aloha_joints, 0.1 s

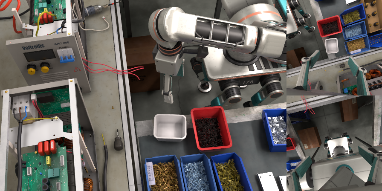R joints 170 3 -75 75 -97 150 -149, 369 21 439, -7 0 -100, 0 -100 0, 144. L joints 19 132 24 80 -107 144 102, 510 536 347, -9 2 -100, 48 88 -3, 95. Torso joints 109. Camera 649 1131 1223, -4 -55 -84, -99 12 -4
[0.334, 2.303, 0.411, 1.394, -1.864, 2.506, 1.788, 0.66, 2.959, 0.054, -1.308, 1.311, -1.695, 2.610, -2.606, 1.00, 0.109]

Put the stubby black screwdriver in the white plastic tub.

[0.214, 2.234, 0.517, 1.410, -1.854, 2.371, 1.729, 0.59, 2.958, 0.053, -1.310, 1.309, -1.695, 2.611, -2.609, 1.00, 0.109]
